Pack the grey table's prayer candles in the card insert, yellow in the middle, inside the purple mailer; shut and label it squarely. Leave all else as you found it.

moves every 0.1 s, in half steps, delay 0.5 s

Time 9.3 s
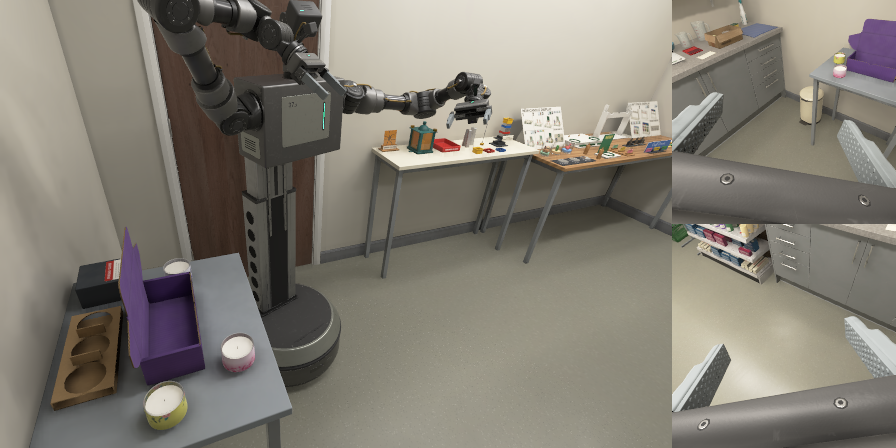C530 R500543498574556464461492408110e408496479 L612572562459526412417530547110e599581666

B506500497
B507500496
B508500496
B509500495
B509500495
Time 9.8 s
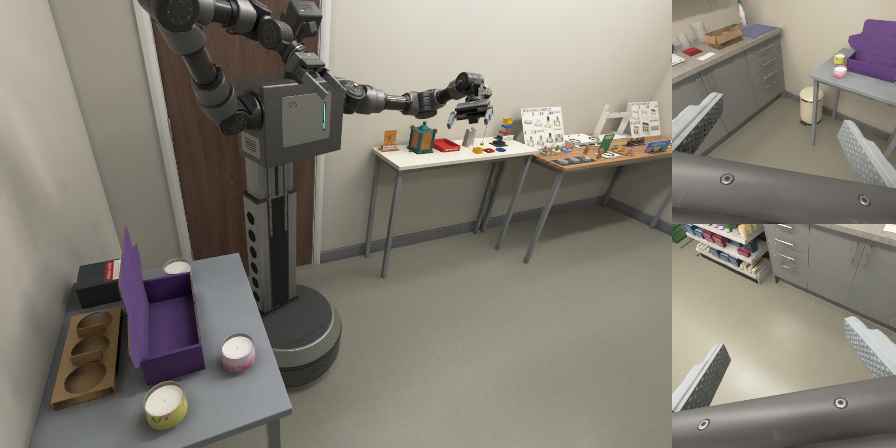C530 R500543497574556463461492408110e408496479 L613572560459526413418530548110e601581664

B509500495
B510500495
B510500495
B511500494
B511500494
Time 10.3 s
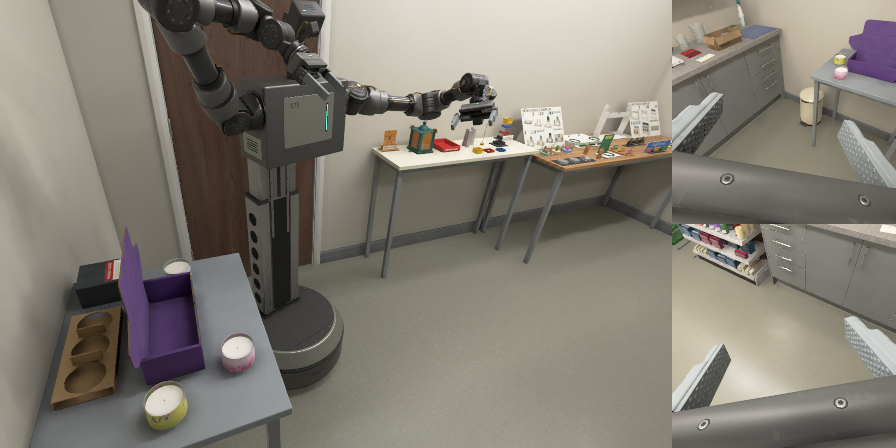C530 R501543493574556462459491409110e409496476 L615572555458526413418531549110e604581659

B511500494
B511500494
B511500494
B511500495
B510500495
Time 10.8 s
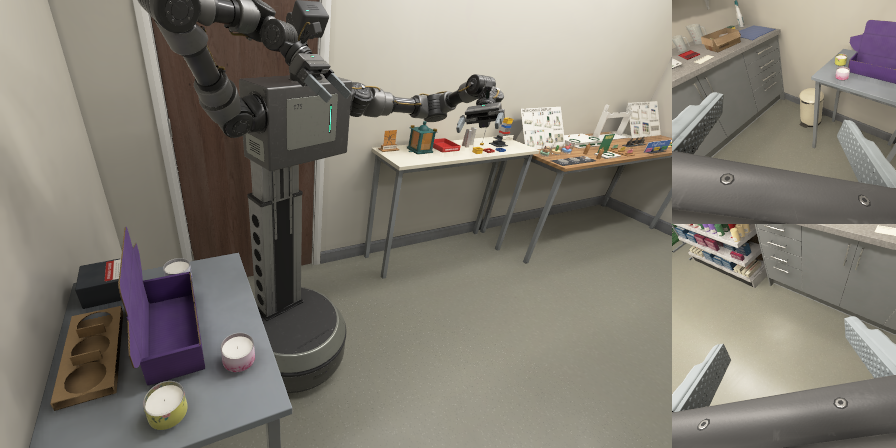C530 R503543489573556460458491410110e410496473 L618572548456526414419531551110e609581652

B510500495
B510500494
B509500495
B509500495
B508500496
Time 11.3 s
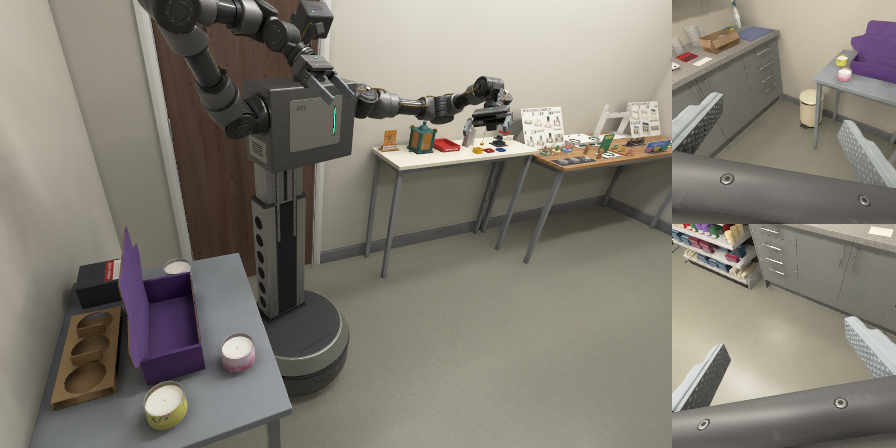C530 R505543483572556459456491411110e412496470 L621572540454526415420530552110e614581644

B508500496
B507500497
B506500497
B505500497
B504500497
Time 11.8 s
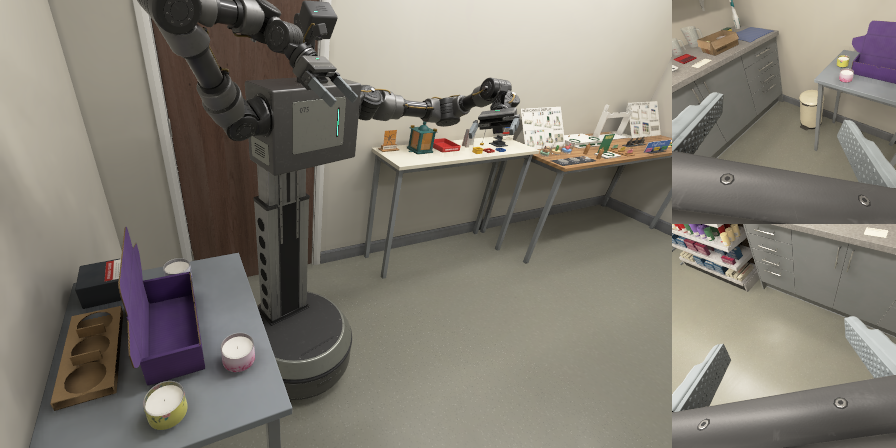C530 R506543478571556458454492412110e413496467 L623572533452526416421530554110e619581637

B503500498
B502500499
hold
B501500500
hold
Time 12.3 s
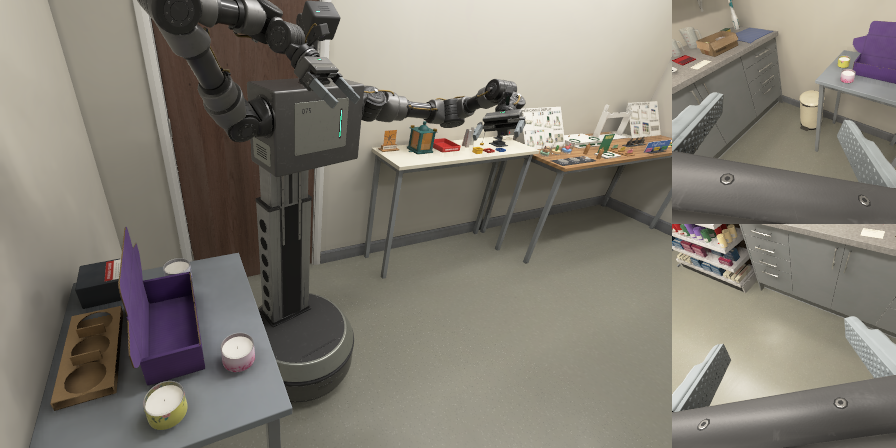C530 R507543475571556457453491412110e413496465 L625572528451526417422530555110e622581633

hold
hold
hold
hold
hold
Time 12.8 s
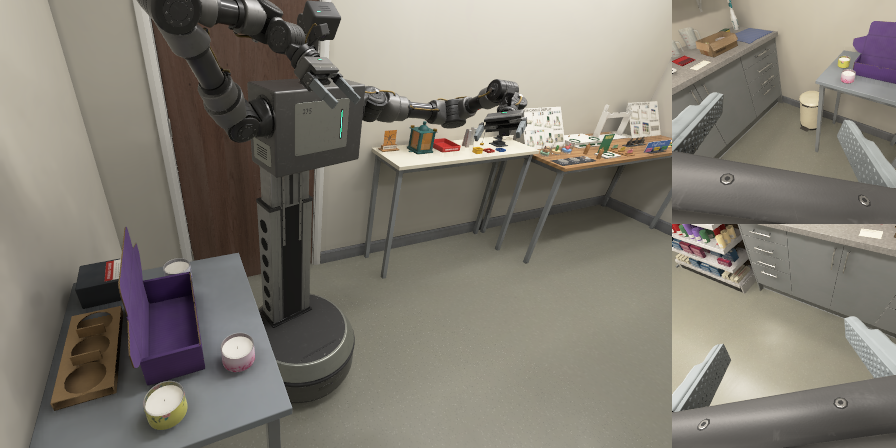C530 R507543474570556456452491412110e414496465 L625572527451526417422530555110e622581631

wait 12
B500500501
B500500503
hold
hold
hold
hold
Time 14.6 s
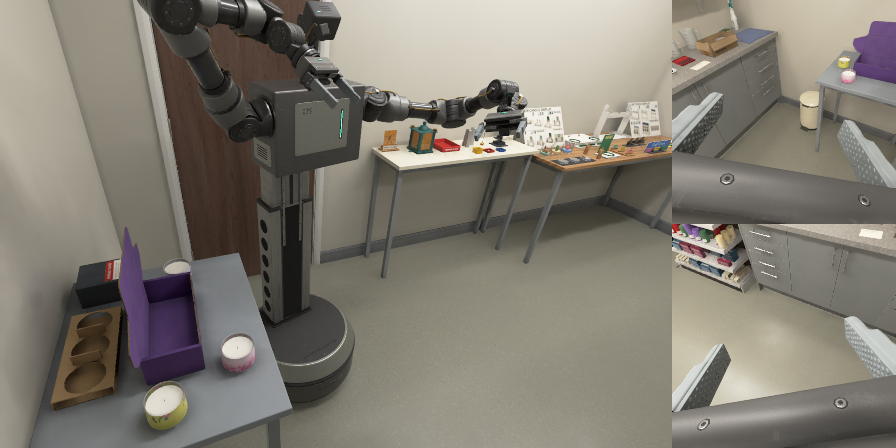C530 R507543474570556456452491412110e414496464 L625572527451526417422530555110e622581631

hold
hold
hold
hold
hold
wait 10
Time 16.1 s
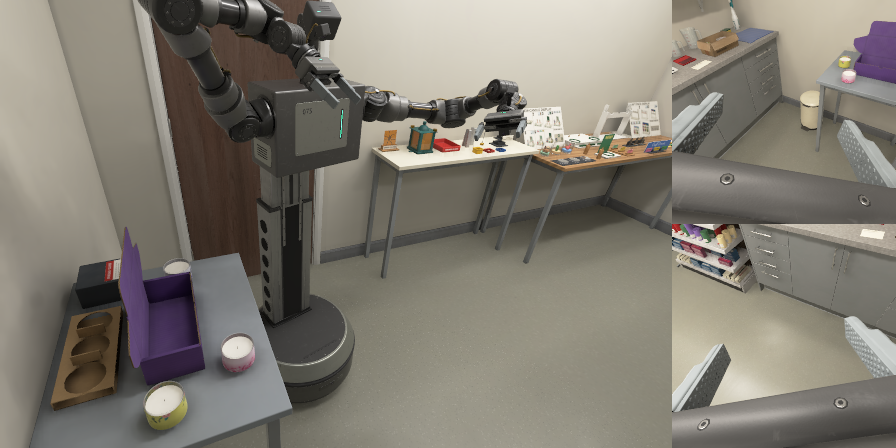C530 R508543474571556457453491412110e414496464 L626572527451526417422530555110e622581632

B499500500
B491500500
B476500500
B461500500
B451500500
B450500500
B454500500
B466500500
B482500500
hold
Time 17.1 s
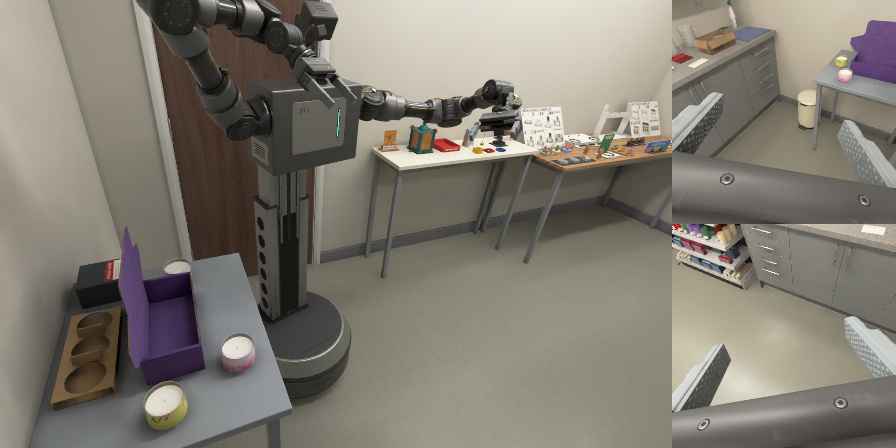C530 R504544480570557457453492412110e409496471 L621573533451526417422530555110e616581639

hold
hold
hold
hold
hold
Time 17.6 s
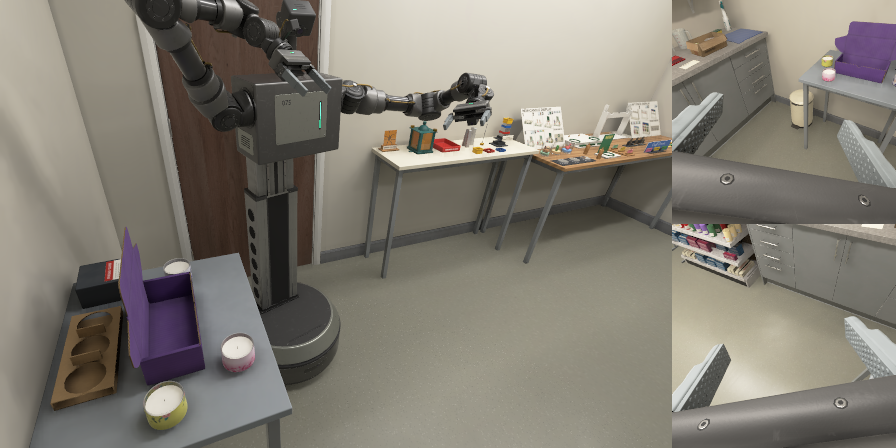C530 R488542499571556456453491412110e396496487 L606572552452526416422531555110e604581655

hold
hold
B500500502
B500500510
B500500525
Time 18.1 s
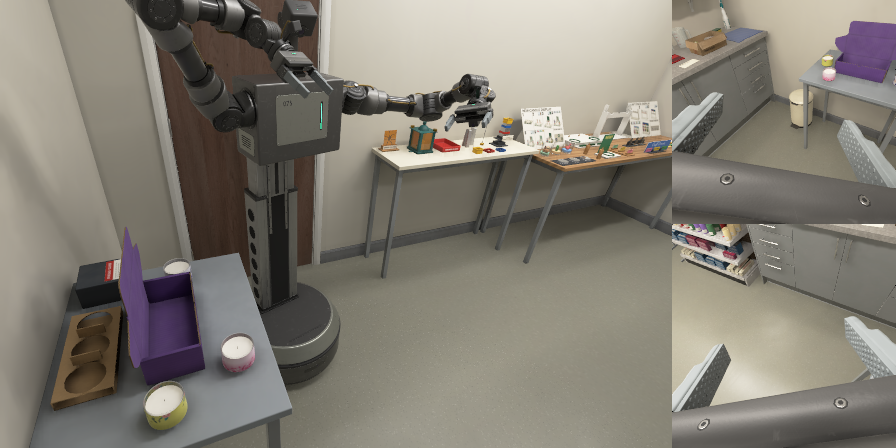C530 R489543498571556457453491412110e396496487 L607572551451526417422531555110e604581655

L500498506 B500500541
R504500504 B500500554
R505500503 L504502504 B500500563
B500500570
L500500503 B500500573
